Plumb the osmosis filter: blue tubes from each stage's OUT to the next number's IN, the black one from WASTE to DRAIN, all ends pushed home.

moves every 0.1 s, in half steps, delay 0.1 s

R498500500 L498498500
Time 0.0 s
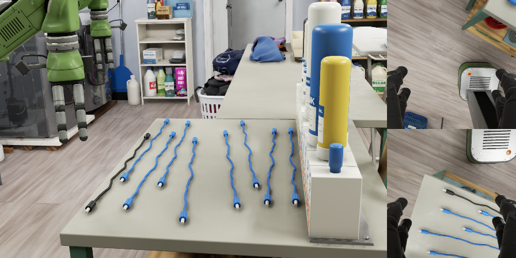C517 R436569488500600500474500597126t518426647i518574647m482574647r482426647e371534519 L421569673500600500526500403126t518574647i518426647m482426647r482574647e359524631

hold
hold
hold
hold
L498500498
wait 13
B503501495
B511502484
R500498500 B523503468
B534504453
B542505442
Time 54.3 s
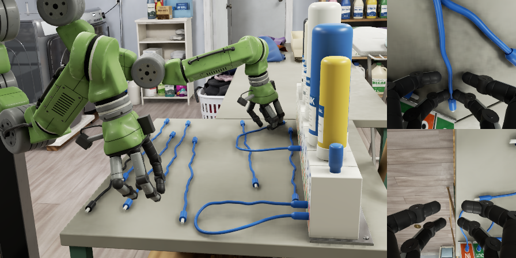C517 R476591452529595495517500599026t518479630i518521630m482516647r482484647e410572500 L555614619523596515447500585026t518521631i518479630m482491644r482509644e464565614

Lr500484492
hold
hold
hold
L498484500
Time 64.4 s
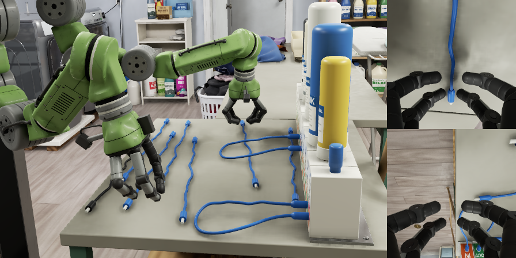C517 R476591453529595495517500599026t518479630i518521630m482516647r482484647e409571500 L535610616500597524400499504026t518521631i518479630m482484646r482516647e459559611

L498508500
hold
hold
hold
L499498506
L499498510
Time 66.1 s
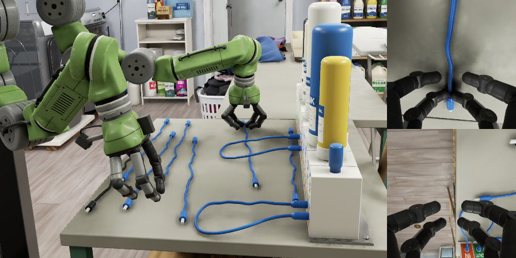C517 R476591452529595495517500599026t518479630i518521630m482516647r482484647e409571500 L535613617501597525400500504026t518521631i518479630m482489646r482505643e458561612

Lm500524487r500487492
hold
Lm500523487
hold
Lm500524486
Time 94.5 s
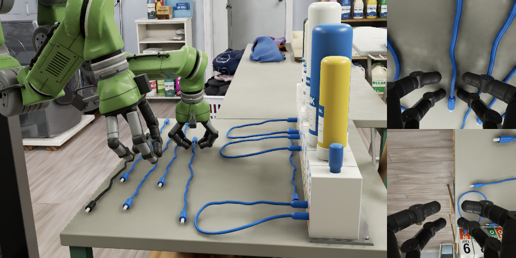C517 R476573452529595495517500599026t518479630i518521630m482516647r482484647e409553501 L497613578501596528400500504026t518521631i518479630m482484647r482516647e431553601

L497496514
L499500512m500499500r500499500
L499506506m500499499r500501499
L498506504500498500500m500499498
Lm500499498r500502499
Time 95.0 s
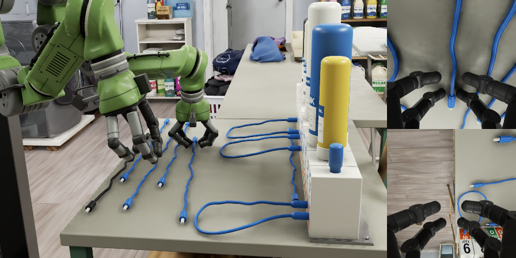C517 R476573452529595495517500599026t518479630i518521630m482516647r482484647e409553501 L497613580501596528400500504026t518521631i518479630m482484647r482515647e430553602

Lr500504500
L500500502r500505501
Lm500501501r500506502
Lr500506503
Lr500505503
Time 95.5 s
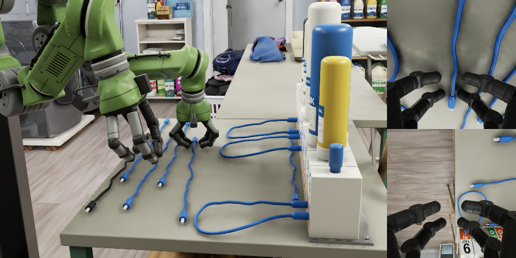C517 R476573452529595495517500599026t518479630i518521630m482516647r482484647e409553501 L497613580500596528400500503026t518521631i518479630m482483646r482517646e431553602

L496500502r500503503
Lr500502503
L496504502r500501502
L494508503
L496510502498500498500r500501500
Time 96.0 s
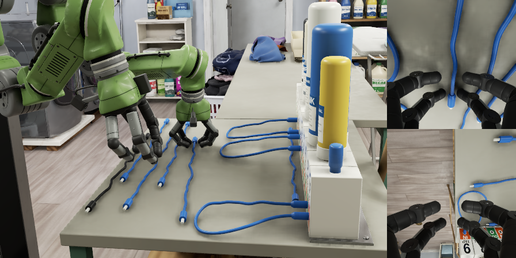C517 R476573452529595495517500599026t518479630i518521630m482516647r482484647e409553501 L497613580500596528400500503026t518521631i518479630m482484646r482516648e430553602

Lr500502499
Lr500503499
Lr500504499
L498506500m500504501r500500501
Lm500521491r500479491
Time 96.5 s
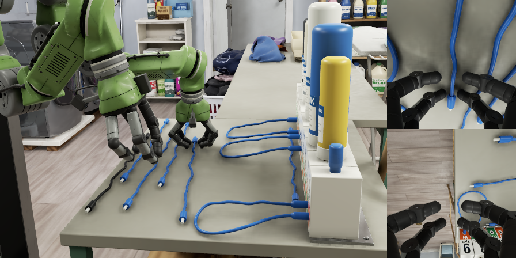C517 R476573452529595495517500599026t518479630i518521630m482516647r482484647e409553501 L497613580501596528400500503026t518521631i518479630m482485645r482517645e430553602

Lm500520491
Lm500512493r500486493
Lm500514492r500485493
Lm500516492
Lr500485493
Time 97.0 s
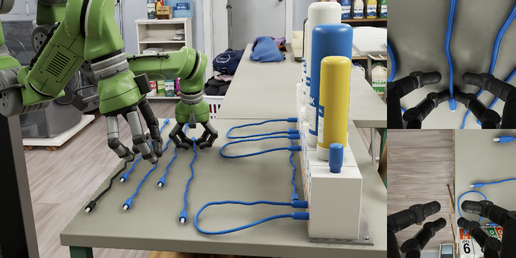C517 R476573452529595495517500599026t518479630i518521630m482516647r482484647e409553501 L496614580501596528400500503026t518521631i518479630m482492643r482510643e430554603

hold
hold
hold
L498486502500502500500
L498470502500506500500
L501442506500514500500
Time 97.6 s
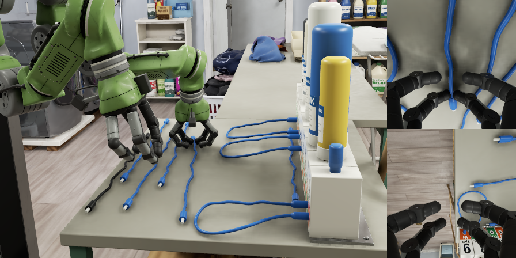C517 R476573452529595495517500599026t518479630i518521630m482516647r482484647e409553501 L496612580501596528400500504026t518521631i518479630m482492643r482510643e430553603

L505424510500522500500r500484492
L507446509500516500500r500483492
hold
Lr500483491
Lr500482491
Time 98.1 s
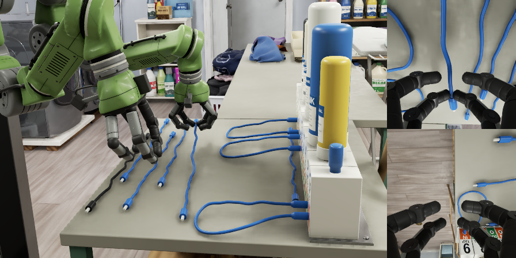C517 R476573452529595495517500599026t518479630i518521630m482516647r482484647e409553501 L498601581505596527401500515026t518521631i518479630m482492643r482510643e429549603

hold
hold
L518486520500522500500
L542476540500546500500
L556484553500554500500
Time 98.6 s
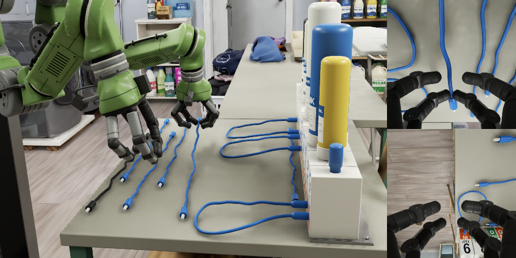C517 R476573452529595495517500599026t518479630i518521630m482516647r482484647e409553501 L501599584507596527404500526026t518521631i518479630m482492643r482510643e429549604

L556498555500556500500
L558502556500558500500
L558502556500558498500r500482491
L558502558500558498500
L558502558500558498500
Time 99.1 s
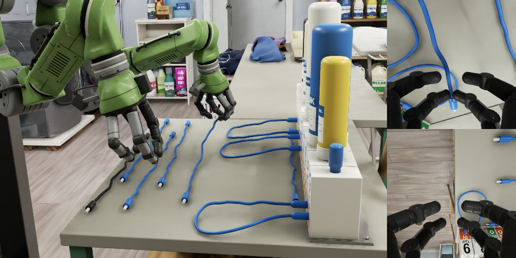C517 R476573452529595495517500599026t518479630i518521630m482516647r482484647e409553501 L517599598519596519430500572026t518521631i518479630m482492643r482510643e433555608

L560502558500556498500
L560504560500556498500
L562502560500558498500
L564502560500558498500
L566506558500556498500
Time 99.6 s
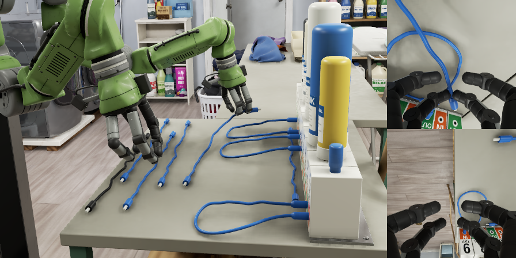C517 R476573452529595495517500599026t518479630i518521630m482516647r482484647e409553501 L534600614526596506476500597026t518521631i518479630m482492643r482509643e442558615

L566512552502556498500
L562522534502550498500r500482491
L554530517500540498500
L543526504500524498500
L530514495500512498500
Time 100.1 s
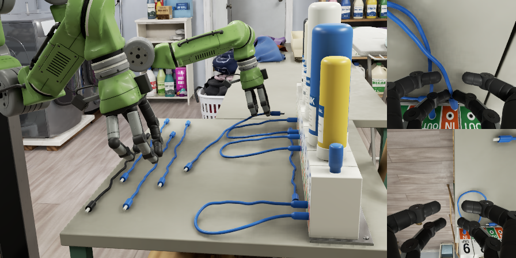C517 R476573453529595495517500599026t518479630i518521630m482516647r482484647e409553501 L551606623526596494520500598026t518521631i518479630m482492643r482509643e456554622

L514504495
hold
L498498498500500500500
hold
hold
